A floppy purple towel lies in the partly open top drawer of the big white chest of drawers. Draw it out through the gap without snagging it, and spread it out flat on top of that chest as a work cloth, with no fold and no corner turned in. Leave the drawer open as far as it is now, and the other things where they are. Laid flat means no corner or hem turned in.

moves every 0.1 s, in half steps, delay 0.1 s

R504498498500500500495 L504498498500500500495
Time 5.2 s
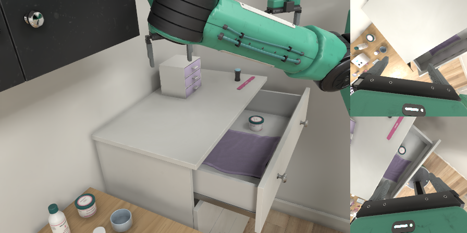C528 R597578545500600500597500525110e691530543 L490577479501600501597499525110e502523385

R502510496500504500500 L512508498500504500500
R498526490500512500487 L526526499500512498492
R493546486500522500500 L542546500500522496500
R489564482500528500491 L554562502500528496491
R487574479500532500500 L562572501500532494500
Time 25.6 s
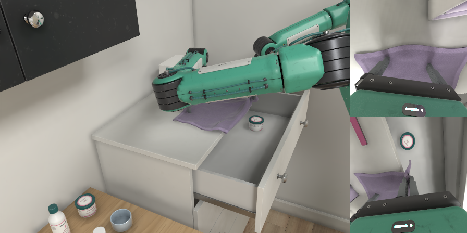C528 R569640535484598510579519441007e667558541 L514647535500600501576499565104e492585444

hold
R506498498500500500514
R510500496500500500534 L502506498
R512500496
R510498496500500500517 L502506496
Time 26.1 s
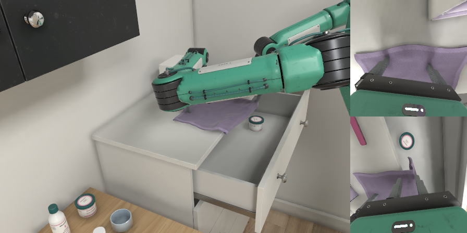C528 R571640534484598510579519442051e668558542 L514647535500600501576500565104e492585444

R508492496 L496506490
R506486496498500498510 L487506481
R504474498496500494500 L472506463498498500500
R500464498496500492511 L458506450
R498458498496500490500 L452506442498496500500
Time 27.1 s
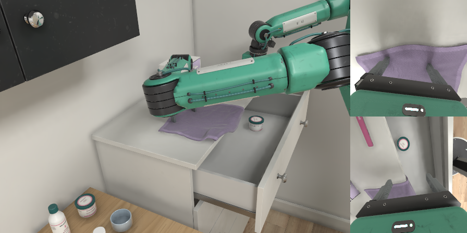C528 R571623534497600502580504441100e665551540 L493647514500600501572499569104e488578422

R500472500496500494500 L435506471498498500500
R500478500498500496500 L431506485
R502488500 L430506503
R502496500500500498500 L431506515
L433506521e502506538
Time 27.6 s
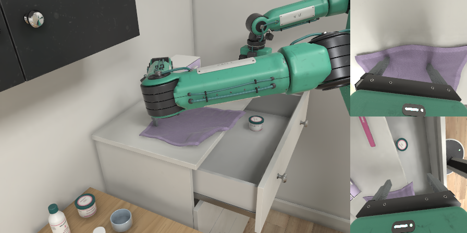C528 R571619534500600501580500441100e663549539 L477647513501600500572499570104e488578422

L435506521e504510538
L445506518e504512538
R502498498 L458506512
L478506507500500502500
hold
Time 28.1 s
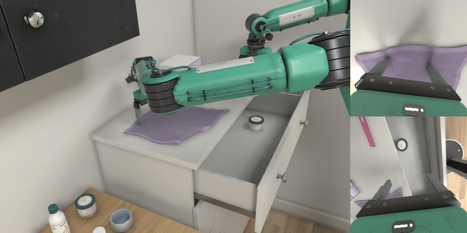C528 R571619534500600500580500441100e663549538 L464647518500600500572500570104e488579429

L500506498
hold
hold
hold
R500498500
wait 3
L508484496
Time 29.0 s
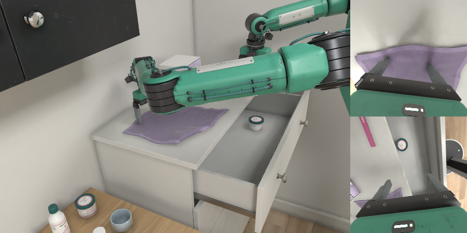C528 R571619534500600500580500441100e663549538 L464647518500600500572500570104e488579429

L522462491500500500503
L551454484
L581458479500500502500
L595462474
L597464472
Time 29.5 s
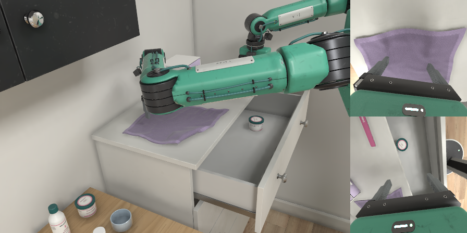C528 R571619534500600500580500441100e663549538 L479637514499600500572500570107e487575421

R502500500 L593466470
L593464468
L593462466
L593460464
L593460464
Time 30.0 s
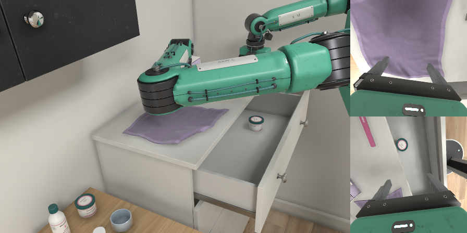C528 R570619535500600500580500441100e663549538 L503628506499600500572500570107e487571414

L591458464
L591458464
L589462464
L581466467
L567468473500500500500
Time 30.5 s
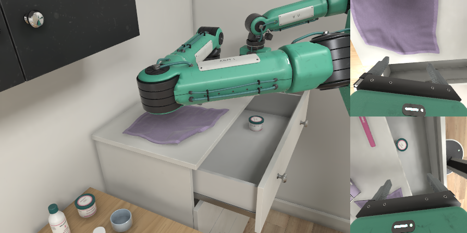C528 R571619535500600500580500441100e663549538 L526618496500600500572500570107e487570412

L551476480
L535484487
L518492491
hold
hold
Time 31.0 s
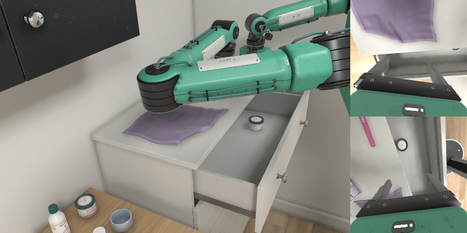C528 R570619535500600500580500441100e663549538 L534614493500600500572500570107e487570414

hold
L484504507
L461512514502500502500
L437520521504500504500
L421524525504500506500
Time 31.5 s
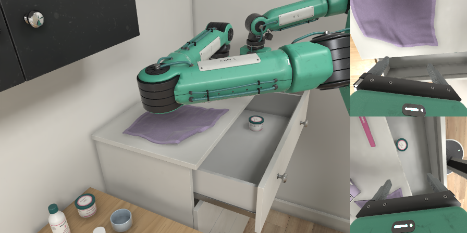C528 R571619535500600500580500441100e663549538 L526617496499600501572500570107e487569411

L413528528506500506500
L409530530506500506500
L407528530506500506500
L407528530506500506500
L407530530506500506500e498502510
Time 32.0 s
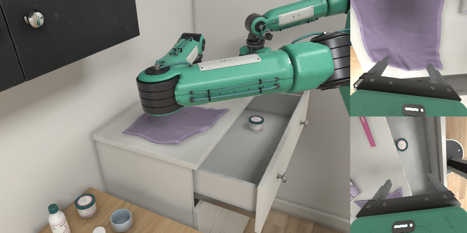C528 R570619535500600500580500441100e663549538 L498627506494600507572500570107e487569409

L407530530504500506500e499506518
L407528532506500506500e499512522
L411530532506500506497e499516526
L417528527506500506500e499514528
L431528525504500506500
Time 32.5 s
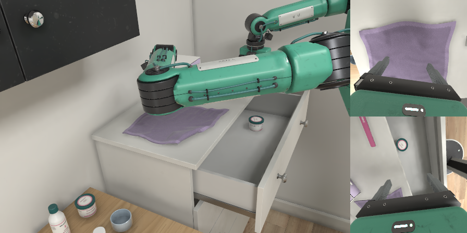C528 R570619535500600500580500441100e663549538 L475635513490599511572499570104e487572414

L447534520
L463540516502500504500
L480540511
L492532506
L492522510
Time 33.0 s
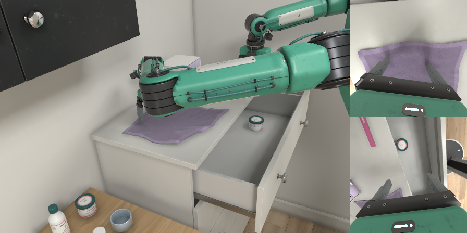C528 R570619535500600500580500441100e663549538 L465646517488599512572500570104e487576419

L487512517
L479504529
L472506537
L468504541500500500500
L468504539
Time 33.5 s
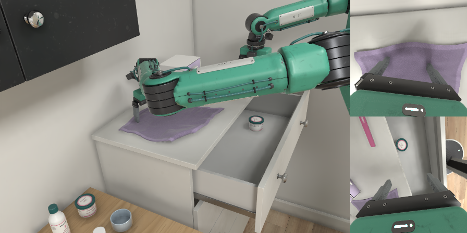C528 R571619535500600500580500441100e663549538 L459647525489599512572500570104e488580428

L468504539
R502498498 L468504539
L472504537
L477504531
L487502519
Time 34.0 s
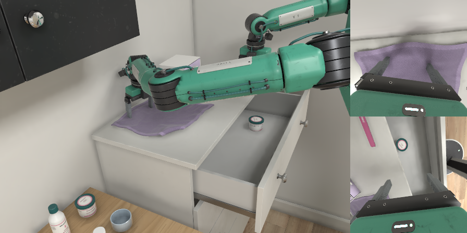C528 R571619535500600500580500441100e663549538 L450647535489599512572500570104e491583442

hold
hold
hold
L512482494500498500500e496488500
L527462485498494498500
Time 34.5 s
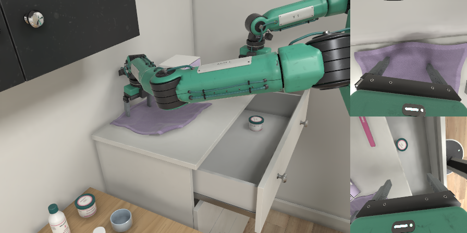C528 R570620535500600500580500441100e663549538 L450646536488599512571500570104e491582442

L557462472492488490500
L582478459487482485500
L586494456485480485500
L576506461487482487500
L551520476494488490500
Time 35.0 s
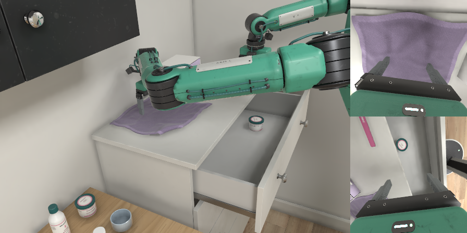C528 R571619535500600500580500441100e663549538 L469642526498600501560500580104e489579434

L527530487
L522526489
L529516483
L545506474
L557504466
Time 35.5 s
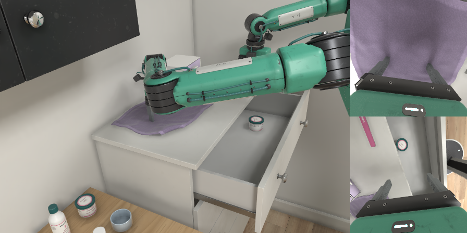C528 R571619535500600500580500441100e663549538 L478647521500600501558500581104e488580429

L560504461
L562506461
L563506463
L563506463
L562506461
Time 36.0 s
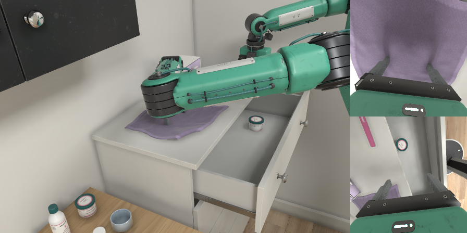C528 R571619535500600500580500441100e663549538 L492647513500600501558500581104e487577420

L562506461
L562506461
L565506463
L563506463
L562506461
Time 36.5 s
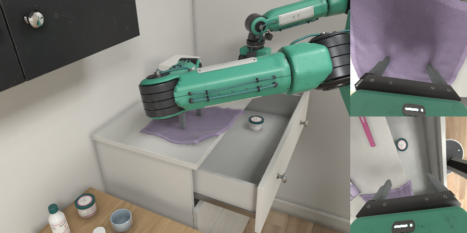C528 R570619535500600500580500441100e663549538 L508647503500600501558500581104e487575414

L562506461
L562506461
L563506463
L559506466
L547506472
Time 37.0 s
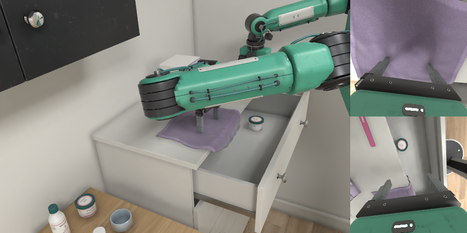C528 R571619535500600500580500441100e663549538 L523647494500600501558500581104e487573410

L535506479
L519506487
hold
hold
L504506496
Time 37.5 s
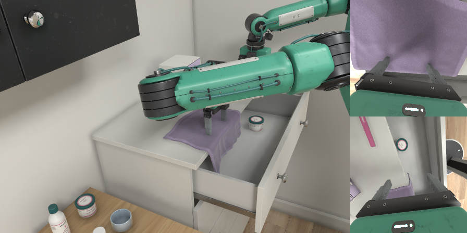C528 R570619535500600500580500441100e663549538 L527647492500600500558500581104e487573409

hold
hold
hold
hold
hold
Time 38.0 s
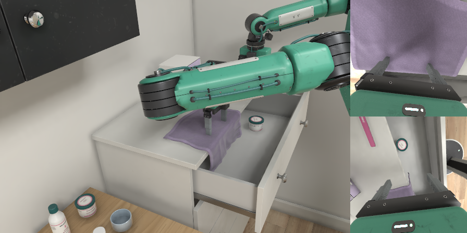C528 R570619535500600500580500441100e663549538 L527647492500600500558500581104e487573409

hold
hold
hold
hold
hold
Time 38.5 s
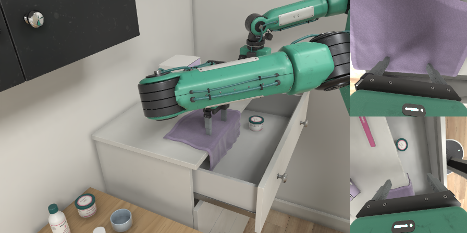C528 R570619535500600500580500441100e663549538 L527647492500600500558500581104e487573409

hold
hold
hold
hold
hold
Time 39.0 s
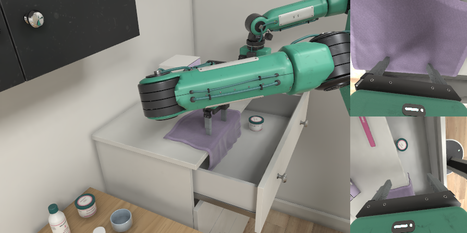C528 R570619535500600500580500441100e663549538 L527647492500600500558500581104e487573409

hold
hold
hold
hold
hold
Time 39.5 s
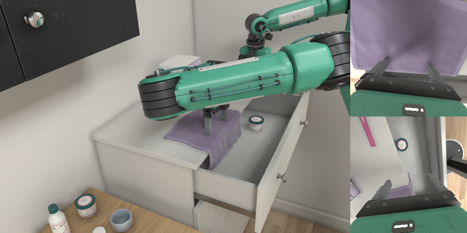C528 R570619535500600500580500441100e663549538 L527647492500600500558500581104e487573409

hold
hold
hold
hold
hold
